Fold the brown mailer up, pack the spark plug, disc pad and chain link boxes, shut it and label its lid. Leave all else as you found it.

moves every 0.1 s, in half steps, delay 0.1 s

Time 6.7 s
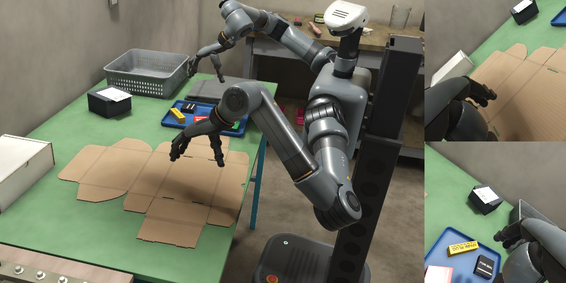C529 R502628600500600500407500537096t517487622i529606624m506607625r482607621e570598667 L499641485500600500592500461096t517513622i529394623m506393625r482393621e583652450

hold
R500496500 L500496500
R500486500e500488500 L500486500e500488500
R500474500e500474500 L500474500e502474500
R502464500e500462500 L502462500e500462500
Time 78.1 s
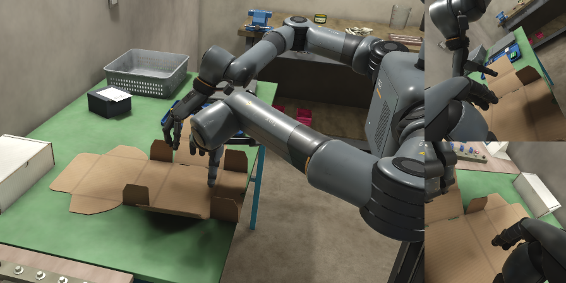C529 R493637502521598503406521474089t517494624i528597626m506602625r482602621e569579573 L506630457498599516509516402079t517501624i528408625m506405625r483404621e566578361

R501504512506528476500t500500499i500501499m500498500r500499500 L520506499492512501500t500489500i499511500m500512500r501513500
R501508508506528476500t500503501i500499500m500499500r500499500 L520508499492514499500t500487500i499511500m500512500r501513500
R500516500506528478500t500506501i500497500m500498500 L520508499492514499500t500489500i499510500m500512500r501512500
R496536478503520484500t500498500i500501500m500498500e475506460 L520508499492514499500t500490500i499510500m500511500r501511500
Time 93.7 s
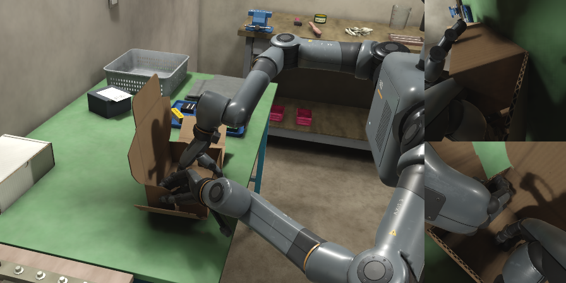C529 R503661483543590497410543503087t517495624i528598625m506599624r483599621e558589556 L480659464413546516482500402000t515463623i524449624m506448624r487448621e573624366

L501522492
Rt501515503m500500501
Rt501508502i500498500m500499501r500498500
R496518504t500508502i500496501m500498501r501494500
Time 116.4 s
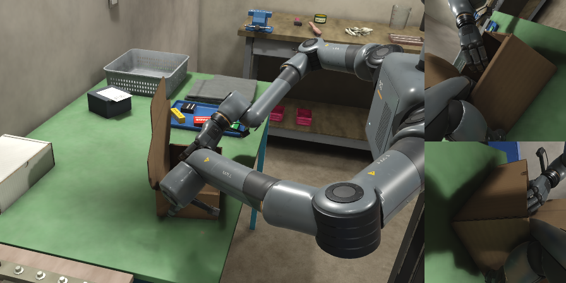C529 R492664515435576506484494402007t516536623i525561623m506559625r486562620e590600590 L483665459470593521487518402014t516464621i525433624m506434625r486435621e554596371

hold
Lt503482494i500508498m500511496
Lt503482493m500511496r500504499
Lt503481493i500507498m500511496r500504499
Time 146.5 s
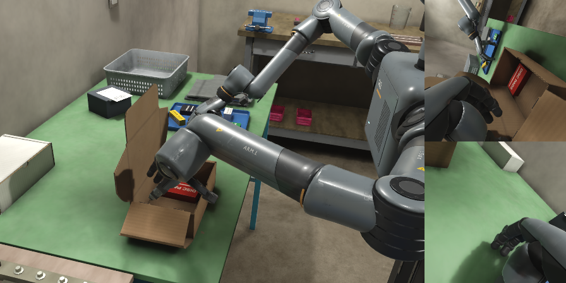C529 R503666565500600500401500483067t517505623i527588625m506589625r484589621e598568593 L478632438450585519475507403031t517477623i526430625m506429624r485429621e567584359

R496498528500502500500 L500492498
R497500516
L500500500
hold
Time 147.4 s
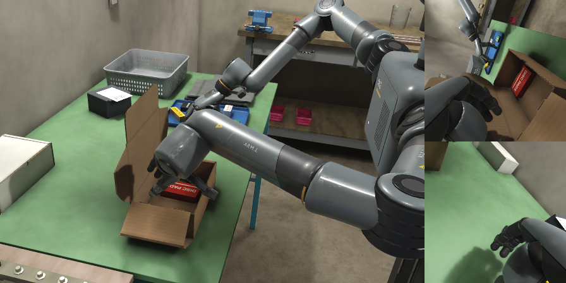C529 R501658564499600501402499481058t517509624i527584625m506584625r484583621e600565593 L477631438451585522475511404040t517481623i526425625m506424624r485425621e567584359

R488462439509468509500t500510500i499488500m500489500r501489500 L496500498510500497500t500518500i501484500m500482500r498483500
R490466441507466509500t500509500i499494500m500494500r500495500 L496498500510500497500t500515500i501487500m500486500r499487500
R490468441507466511500t500502500i500495500m500495500r500496500 L498498500510500497500i501492500r499492500
R490468441507468511500t500503500e492494495 L500498498510500497500e500500500
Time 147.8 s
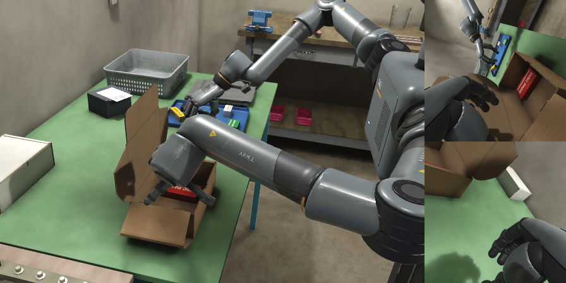C529 R499649550491599506409494459031t517522624i526570625m506570625r485570621e598561591 L477630437453584528476519405083t516503624i528404625m506403625r483404622e568585359

R490468439507468511500t500502499i500496499m500497499e479476480 L498500498510500497500
R490472441507466511500t501509498i500494498m500497498 L496500498510498497500
R488478439509466511500t500501500i500500499m500500499 L498500500510500497500
R489488435509468511500i500502501 L498498498510500497500
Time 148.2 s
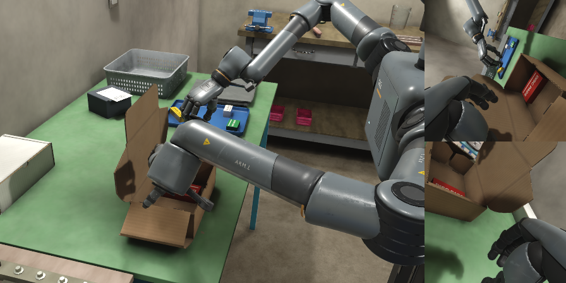C529 R496642537481598508423490437023t517526623i525566624m506567624r486568621e594557587 L477630437455582535477527406090t516507624i528400625m506400625r483401622e567586359

R489494435507468511500i500503501m500502501 L498498498510500497500
R489498435507468511500 L498498498510500497500
R489500433507468511500 L498500498512500497500
R487502431507468511500 L498500500512500497500
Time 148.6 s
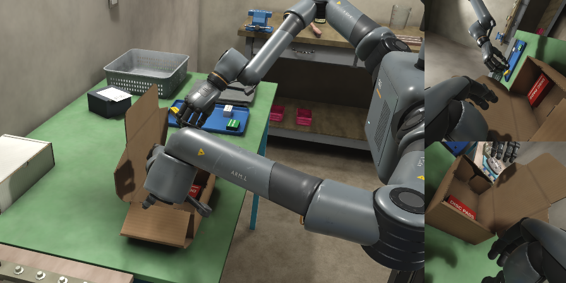C529 R494640523471595508442489419026t517526623i525568625m506568624r486568621e587554582 L476630437457580541478535409090t516507624i528400625m506400625r483401622e567589359

R487502431507466511500 L496500498510498497500
R489504433507468511500 L496500498510500497500
R490514441507472509500 L498498498510500497500e500524502
R491530451506476506500 L498500498510500497500
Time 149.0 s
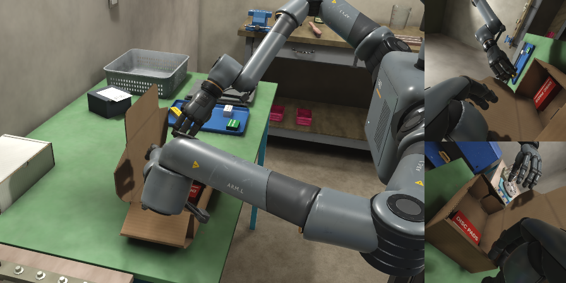C529 R491641507462592505465491407026t517526623i525568625m506568625r486568621e578551572 L475630437459578548479543412090t516507624i528400625m506400625r483401622e567591359

R494540470504484506500 L498500498510500497500
R497548488 L498500500510500497500e502524502
R500552500500498500500 L498498502510500497500
R502548502 L498500500508498497500
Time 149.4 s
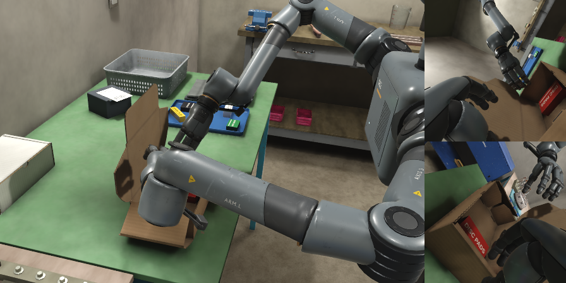C529 R489649499458591503477493403026t517526623i525568625m506568625r486568621e571559570 L475629437461574554480551416090t516507624i528400625m506400625r483401622e568597359

R500528500 L498498498506498498500
L500500498
R500500500
hold
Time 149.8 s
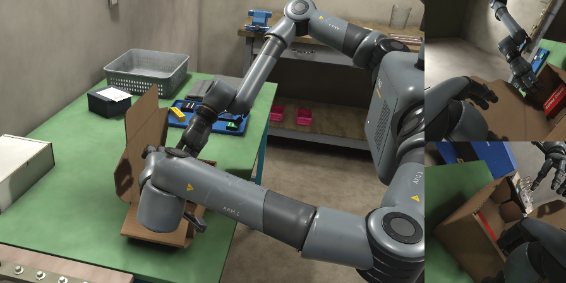C529 R489656500458591503478493403026t517526623i525568625m506568625r486568621e570566572 L475629437462573557482555418090t516507624i528400625m506400625r483401622e568599360

hold
hold
Rt500505500i500496500m500495500r500495500
R500498502
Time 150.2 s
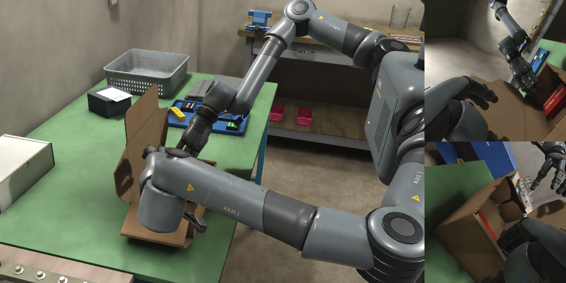C529 R489656500458591503478493403026t517526623i525568625m506568625r486568621e570566572 L475629437462573557482555418090t516507624i528400625m506400625r483401622e568599360

Rt500505500i500495500m500495500r500495500
Rt500504500i500495500m500495500r500495500
Rt500504500i500495500m500495500r500495500
Rt500504500i500495500m500495500r500495500 L502502506e500512502
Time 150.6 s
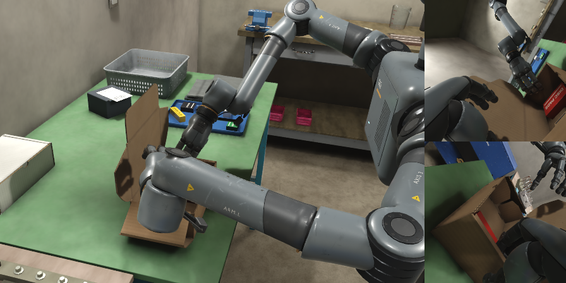C529 R489656500458591503478493403012t517532623i525561625m506561625r486561621e570566572 L475629437462573557482555418090t516507624i528400625m506400625r483401622e568599360

Rt500504500i500495500m500494500r500494500 L504522534500498500500e499534508
R502500504t500504500i500495500m500494500r501494500 L508544563500496500500e493538514
R504502526t500499500i500495500m500500499r500500499 L507554573500496500500e491532515
R506502551500498500500t500503499i500498499m500498499r500498499 L507556567500496500500
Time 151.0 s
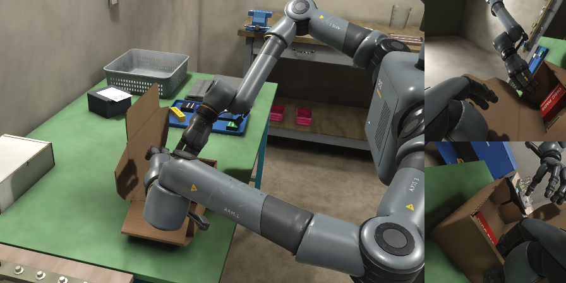C529 R489656500458591503478493403007t517533624i524557625m506557626r487557622e570566572 L476636446461573556483555418090t516507624i528400625m506400625r483401622e567604361

R508502561t501509497i500496498m500497498r500498499 L507556549
R508500559500498500500t501514496i500494498m500495499r500499500 L504556528500498500500
R508500559500498500500t501515495i499493497m500495498r500498499 L503556518
R508500559500498500500t501513496i499492497 L503554512
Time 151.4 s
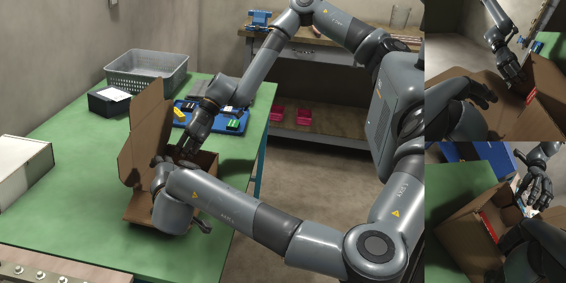C529 R491656513457590502480493402005t517535623i524557625m506557625r487557621e573559572 L477648455460573556485555418090t516507624i528400625m506400625r483401622e565611365

R508500559500496500500r500497499 L503534508t501499500
R508500557r500498499e515492511
R506500534e513504517 L500500500
R503502512e505508510
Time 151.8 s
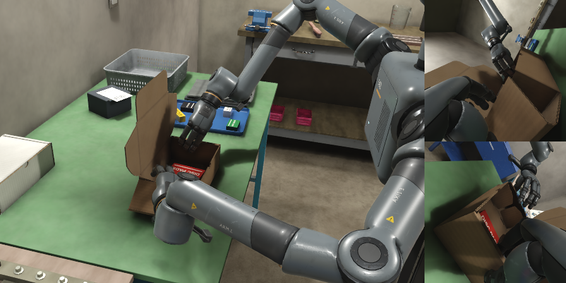C529 R492656525457590501482493402005t517535623i524557625m506556625r487556621e576555573 L477654457460573556485555418089t517506624i528400625m506400625r483401622e565615367

Re502504504 Lt500501500
hold
hold
hold
L488494505508508499500t500494500i500505500m500506500r500504499
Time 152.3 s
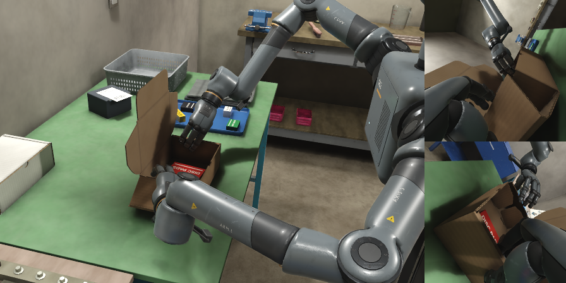C529 R492656526457590501482493402005t517535623i524557625m506556625r487556621e577556574 L477654457460573556485555418090t517507624i528400625m506400625r483401622e565615367

L479492511516516497500t500488500i499511500m500511500r501510499
L481494517512514497500t500489500i499511500m500512500r501511500
L486496521t500490500i499510500m500512500r501512500
R500502500 L493494520t500489500i499511500m500512500r501512500e487492509
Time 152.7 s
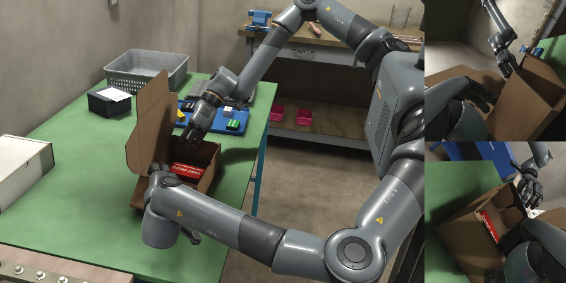C529 R493656526457590501482493402005t517535623i524557625m506556625r487556620e577555574 L474653459466569564479561424071t517497624i528410625m506410625r483409621e561619373

L499492518498500502500t500488500i500501500m500505500r501510500
L501492520494500502500i500497500m500499500r500505500
L504492522492500501500t502495500i500502499m500502499
L506494525492500503500t503485500i499510500m500506499
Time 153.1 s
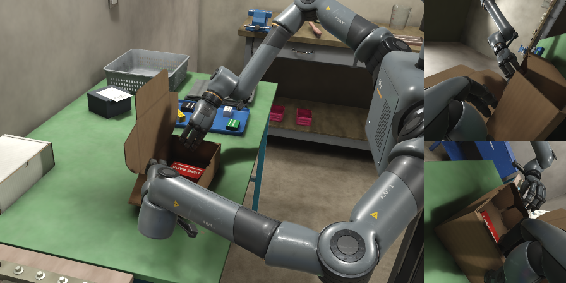C529 R493656526457590502481493402005t517535623i524556625m506556625r487556620e577556574 L473650463465570562478558421063t514493623i527413625m506416625r485421621e558616374

L508498527490500503500t503483499i499511499m500507499
L508502531490500501500t504480499
L508506533492500501500t504479499i499509499m500504499
Rm500498499 L510510533494502500500t505478499
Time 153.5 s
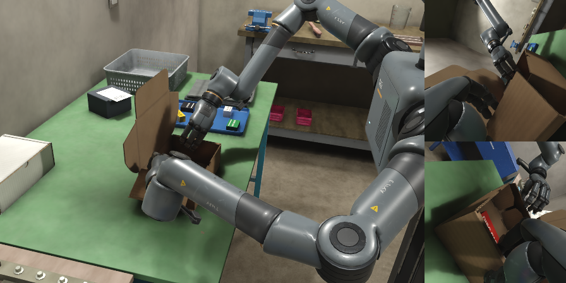C529 R493656526457590502481493402005t517534624i524556624m506555624r487555620e577556574 L474649466462574556477551417060t512495623i527417625m506421624r485421621e557613373

L510514535496502500500
L510518535496504500500t507484500i500504500m500501500
L510522535t508489501i500501500m500499500
L508524531502504496500t509491501i500499500m500497501
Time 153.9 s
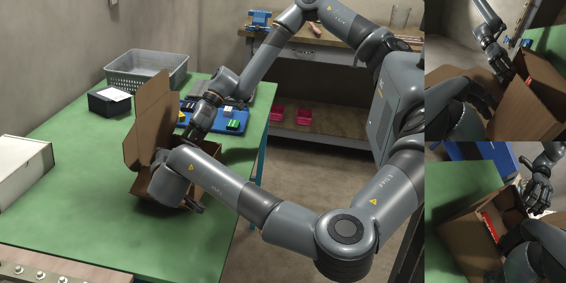C529 R493656527457590502481493402005t517533624i524555624m506555624r487555620e577556575 L475648470460577550477544413060t508497622i527419625m506422623r485421621e556610373

Rt502515495m500499500 L506526528
Rt502516495i500495498 L504526522t511490502e495514512
Lt511487502i500501500m500501500r500501500
Rm500498498 Lt511485502i500502500m500502500
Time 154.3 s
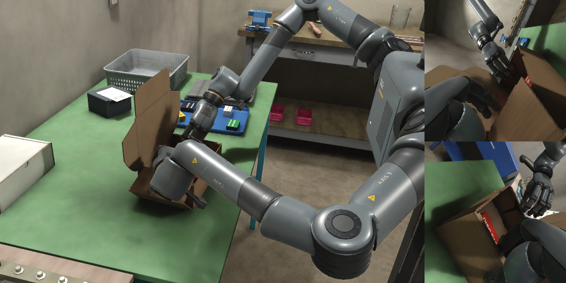C529 R493656527457590502481493402005t517532624i524554624m506554624r487555620e577556575 L476649472459578548476541412065t505501622i527419625m506420624r485421621e555608374

L505522516509504493500t511482502
Rm500498499 Lt512481502i500502500m500502500
Lt512480502i500502500
Lt512478502i500502500
L505522518t512477502i500502500m500501500
Lt512476501i500502500
Lt512475501i500503500m500501500
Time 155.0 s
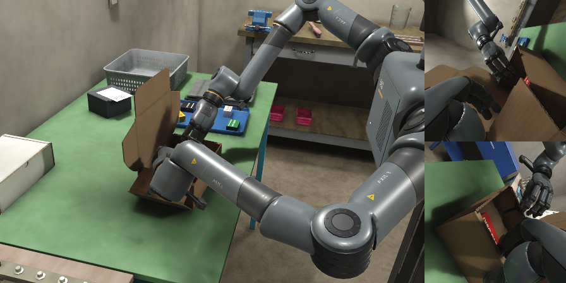C529 R493656527457590502481493402005t517532624i524555624m506554624r487555620e577556575 L476649472459578548477542412063t505502622i526422625m506423624r485422621e555608374

Lt512474501
Lt512474500i500503499m500502499r500501500
Lt512480501i500500499m500500499r500502500
Lt512486502i500497500m500499500
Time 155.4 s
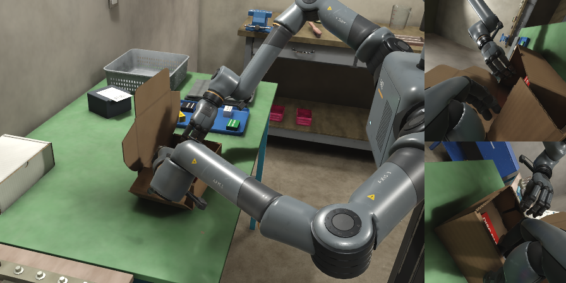C529 R493656527457590502481493402005t517532624i524554624m506554624r487555620e577556575 L476649472459578548477542412058t505499622i526424624m506424624r485423621e555608374

hold
Lr500501500
L497516508511508489500t512488502i500497501m500497501r500498500
L488504495517512485500t511495502i501490501m500489501r499489501
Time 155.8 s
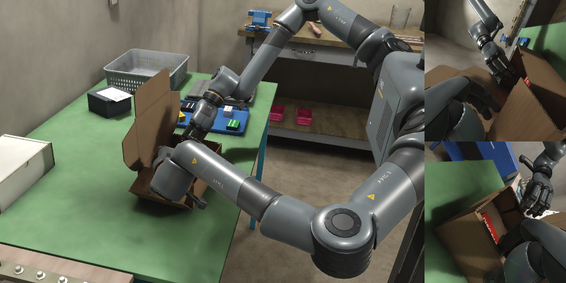C529 R493656527457590502481493402005t517532624i524554624m506554624r487555620e577556575 L476649472459577548477542412062t505500622i526421625m506423624r485424621e555608374

L481492485521514483500t510502501i501485500m500482500r498482500
L477486478521514485500t506504501i501485499m500483499r499484500
L478492470521512483500t506504501m500490499r499488499
R496502494 L481504461523510482500m500496500
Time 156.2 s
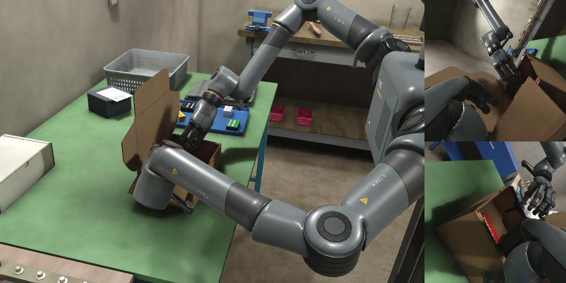C529 R493656527457590502481493402005t517534624i524556624m506555624r487555620e578555575 L473646469470575559473553419079t514502623i528407625m506407625r483408622e553613378

L485516457523508482500t502500500i500499500
L485528461521508481500
L488536473515508485500
L495542488507504490500
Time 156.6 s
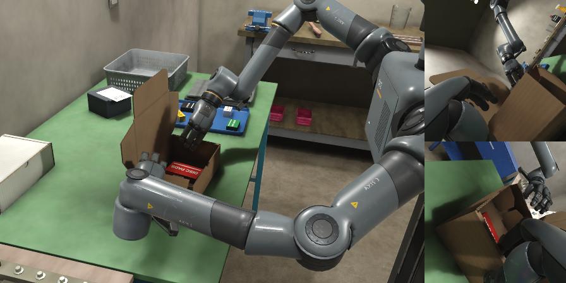C529 R492656526457590502481493402005t517534623i524556624m506555624r487555620e577556574 L469649461485567572477569431085t517504624i528403625m506403625r483402621e550618385

R502502502 L498532498502502496500
hold
hold
hold
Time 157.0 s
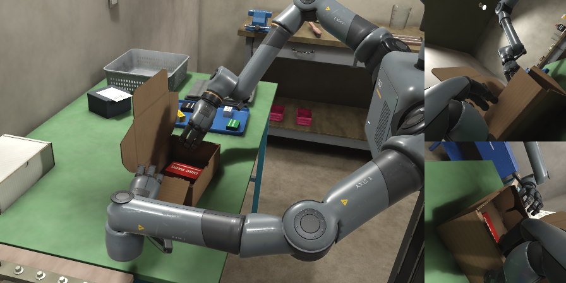C529 R492656526457590501482493402005t517535623i524556624m506555624r487555620e577556574 L469655459489565575478572435085t517504623i528403625m506403625r483402621e548619391

L501496510t500495500i500505500m500504500r500504500
L502492522498498500500t500489500i499510500m500509500r501510500e501494492
L506488527496498504500t499487500i499512500m500512500r501512500
Rm500496498 L508486525494496506500t499488500i499512500m500512500r501512500
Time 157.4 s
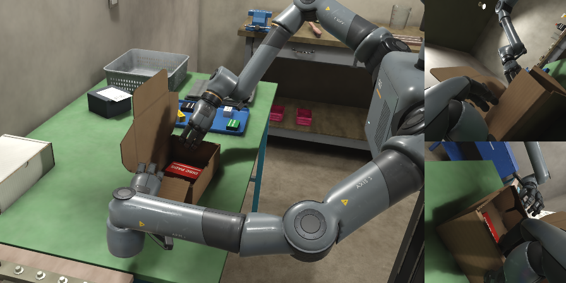C529 R492656526457590501482493402005t517535623i524556624m506555624r487555620e577556574 L469654462489565575478572434076t517499624i528407625m506406625r483406621e548619390

L510486525489496507500t500501500i499511500m500512500r501511500
L510486527487494511500t500496500i500501500m500499500r500503500
L510488529485494513500t501487499i500503500m500498499
L512494527485494513500t502474497i500507499m500500499r500498500
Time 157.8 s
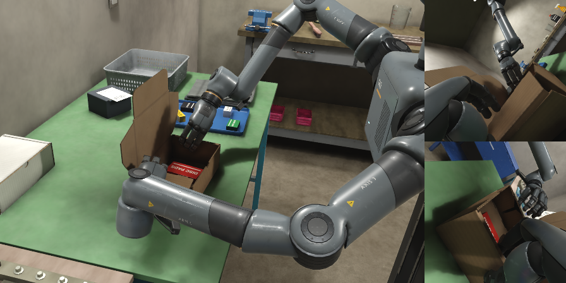C529 R492656526457590501482493402005t517535623i524556624m506555624r487555620e577556574 L471651468481571568476564427057t517492624i527419625m506417625r484419621e551617384

L510498527487494513500t502475496i499510499m500504499
L510500525489496511500t502476495i499515498m500511499r500501500
L508502523491496509500t499511502i500497501m500504501r500504500
L509502519493498508500t499519503
